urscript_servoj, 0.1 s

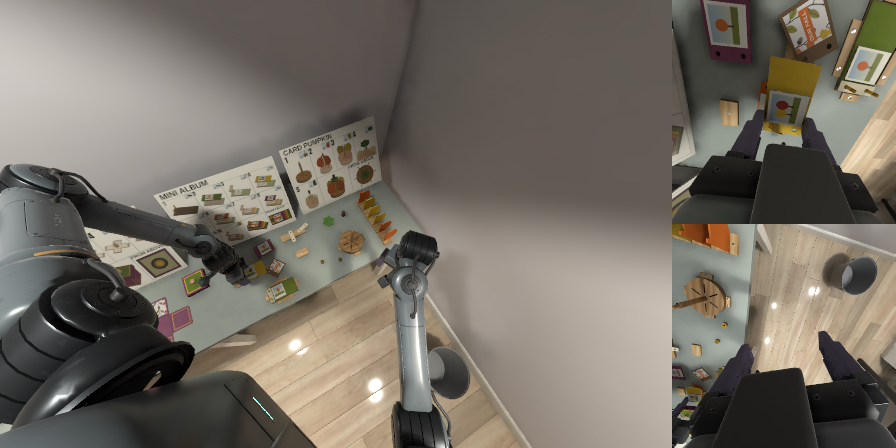R joints 19 -6 -37 89 20 -110 18, 463 5 226, 0 0 -100, 0 -100 0, 94. L joints 14 83 -81 110 -25 -25 76, 160 444 60, 0 0 -100, -41 -91 0, 55. Torso joints 771. Base. Camera 209 38 923, 35 27 -90, 62 -79 0
servoj([0.3395, -0.1122, -0.6414, 1.5620, 0.3407, -1.9196, 0.3191]) # right
rq_move(0) # right
servoj([0.2400, 1.4474, -1.4149, 1.9217, -0.4394, -0.4360, 1.3238]) # left
rq_move(105) # left
set_torso([0.771])
set_base([0.000, 0.000, 0.0000])

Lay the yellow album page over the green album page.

servoj([0.3385, -0.1123, -0.6407, 1.5613, 0.3408, -1.9179, 0.3184]) # right
servoj([0.3330, 1.3632, -1.4813, 1.9849, -0.5047, -0.5614, 1.4146]) # left
rq_move(134) # left
